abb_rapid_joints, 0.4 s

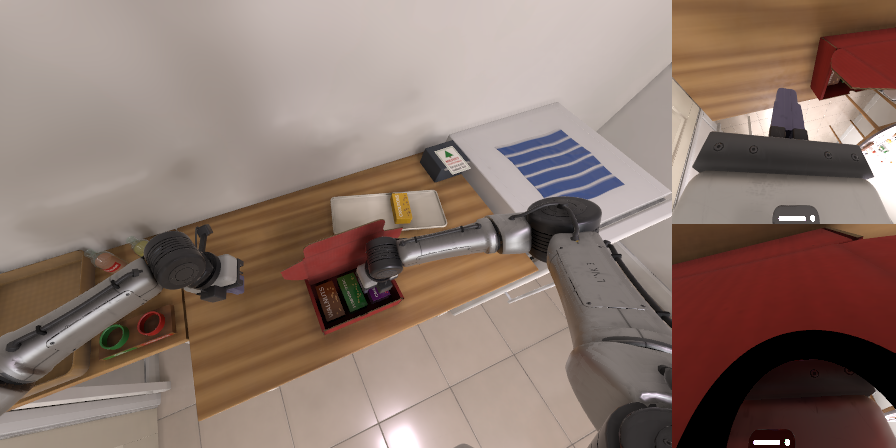R joints 58 48 -97 115 56 -73 75, 381 -204 57, 0 0 -100, -1 -100 0, 51. L joints 70 40 -86 110 82 -73 55, 460 113 193, -6 -27 -96, -22 -94 27, 0. Torso joints 513. Base. Camera 221 -25 764, 45 -19 -87, -38 -92 0
T_ROB_R: MoveAbsJ [58.2,47.7,-97.0,115.1,56.3,-73.0,74.8], vmax, fine, tool0;
T_ROB_R: g_MoveTo 51.1;
T_ROB_L: MoveAbsJ [70.2,40.1,-86.3,109.5,81.9,-73.4,54.6], vmax, fine, tool0;
T_ROB_L: g_MoveTo 0.0;
Set_torso [512.6];
Set_base [0.0,0.0,0.0];

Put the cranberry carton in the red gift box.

T_ROB_R: MoveAbsJ [56.5,46.7,-97.8,112.2,54.7,-70.8,74.2], vmax, fine, tool0;
T_ROB_R: g_MoveTo 66.1;
T_ROB_L: g_MoveTo 0.4;
